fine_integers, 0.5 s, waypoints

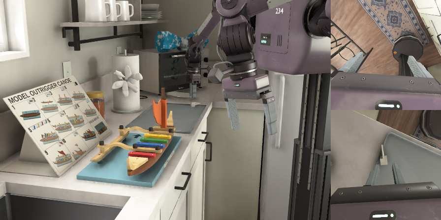R 94 -734 69, 1 0 -100, 12 99 0, 31. L 425 348 233, -18 12 -98, 19 -97 -16, 110. Base. Camera 904 1062 487, -33 -91 -25, -94 34 0
9382,-73448,6939,1949,31209,28,3053,42541,34758,23338,-29721,-3126,2558,11000,0,0,0

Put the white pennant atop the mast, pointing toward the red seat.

9026,-73927,2617,1776,31309,3,3053,42558,34754,23335,-29722,-3128,2568,11000,-3,20,-2
